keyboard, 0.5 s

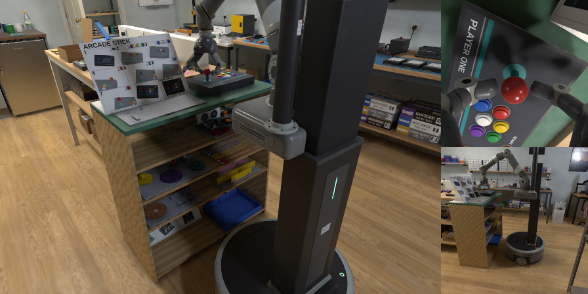R -72 373 1407, 0 100 0, -89 0 46, 42, tips 0 -34 158, 30 122 159, 0 31 161, -30 123 159. Base. Camera 1335, -1 49 87, 100 2 0

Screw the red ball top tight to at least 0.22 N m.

> x9 thumb 0 6 0 middle 0 -6 0
